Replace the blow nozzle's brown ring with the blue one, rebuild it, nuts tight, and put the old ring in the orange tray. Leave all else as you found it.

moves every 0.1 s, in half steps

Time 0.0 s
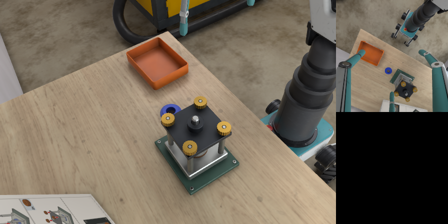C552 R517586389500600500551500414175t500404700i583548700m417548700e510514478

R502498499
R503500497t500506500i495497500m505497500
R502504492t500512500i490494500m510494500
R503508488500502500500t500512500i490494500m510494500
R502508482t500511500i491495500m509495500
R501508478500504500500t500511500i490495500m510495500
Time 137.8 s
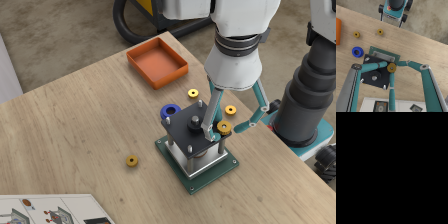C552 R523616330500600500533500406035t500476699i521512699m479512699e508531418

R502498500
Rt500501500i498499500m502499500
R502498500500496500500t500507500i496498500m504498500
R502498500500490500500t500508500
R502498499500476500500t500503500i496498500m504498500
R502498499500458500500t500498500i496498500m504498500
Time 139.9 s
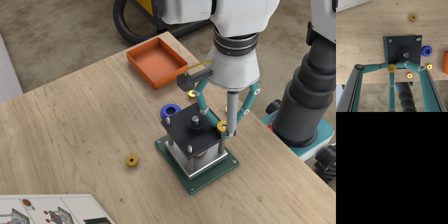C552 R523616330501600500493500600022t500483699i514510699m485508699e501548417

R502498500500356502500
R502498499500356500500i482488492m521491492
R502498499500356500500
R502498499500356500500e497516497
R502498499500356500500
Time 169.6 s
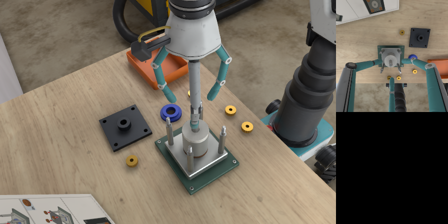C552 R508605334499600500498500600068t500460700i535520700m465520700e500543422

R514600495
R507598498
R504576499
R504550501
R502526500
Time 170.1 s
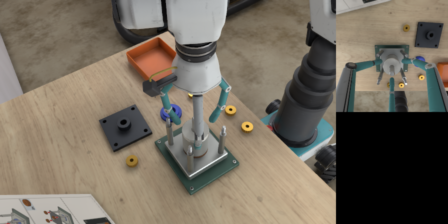C552 R509621334500600500498500600068t500460700i535520700m465520700e497552422

hold
hold
hold
hold
Rt500504500i497498500m503498500
Rt500509500i492495500m508495500
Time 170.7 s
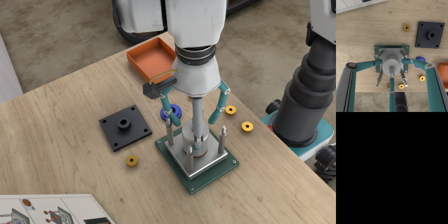C552 R509622334500600500498500600064t500462700i534519700m466519700e496552422

Rt500502499i498499499m502499499
Rt500506498i492496498m508496498
Rt500511498i487493497m513493497
Rt500513498i484491497m516491497
R504496499
R504486499
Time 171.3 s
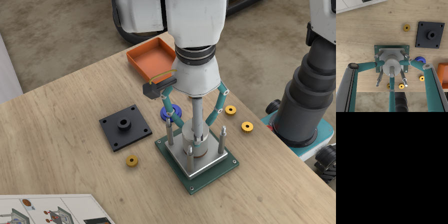C552 R509622334500600500498500600051t500468699i528516699m472516699e496552422

R504468499
R502436499
R504406499
R508384500
R518384501
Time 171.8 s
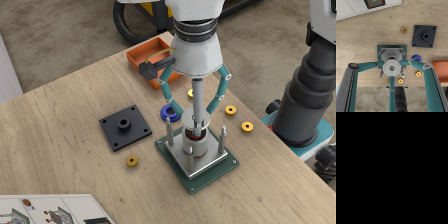C552 R509609334500600500498500600051t500468699i528516699m472516699e498547422

R544408499
R571444497
R600492496
R616532496
R620566497e506516475
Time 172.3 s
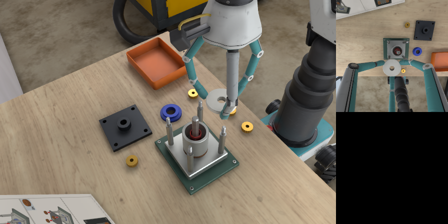C552 R523600333500600500498500600051t500468699i528516699m472516699e503541419

R614588498e505524472
R606604498
R595616499
R579624497
R566630500
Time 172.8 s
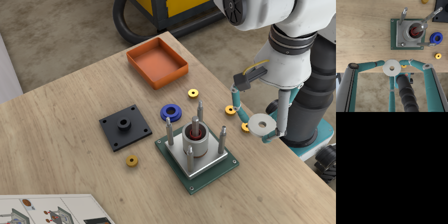C552 R543621333499600500498500600051t500468699i528516699m472516699e504547412

R548630500
R533620500
R518592501
R510560500
R506530500
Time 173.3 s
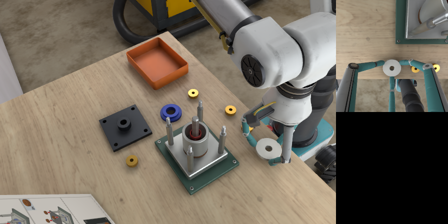C552 R550643333500600500498500600051t500468699i528516699m472516699e503558407

hold
hold
R502500500
hold
Ri487494497m513492497
Rt500505499i494497499m506496499
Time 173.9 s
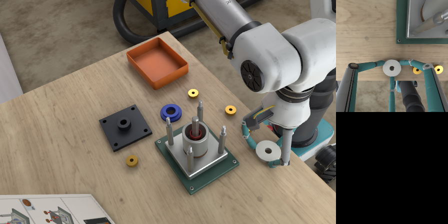C552 R550645333500600500498500600051t500468699i527516699m472516699e503559407

Rt500499500i501500500m500500501
Ri501500500m499501500
Rt500498500i502501500m499501500
Rt500498500m498501500
Rt500497500i503502500m497502500
Rt500495500i506504500m494503500
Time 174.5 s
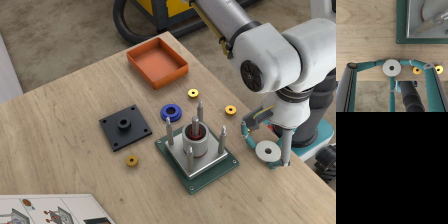C552 R550645333500600500498500600058t500464699i530517699m470518699e503559407

Ri507504500m493504500
Rm494504500
Ri504502501m495503501
R502494499t500499501
R502488499m498501501
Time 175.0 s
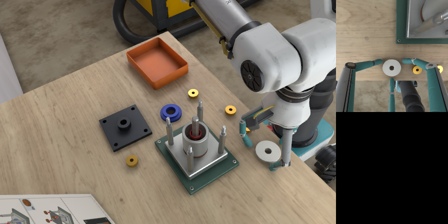C552 R550645333500600500498500600072t500460699i537521700m462522700e503559407

R502464499i500500501
R500432500i498499500m503498500
R494402500i497499500
R482384499
R465374499
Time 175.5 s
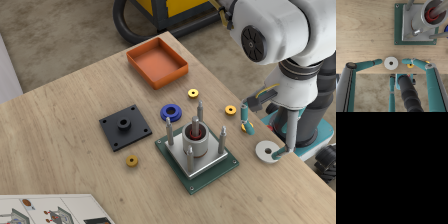C552 R548629333500600500498500600068t500460700i535521700m465520700e504553409

R448374501
R434380502e497448536
R421388503
R409400502
R398412503
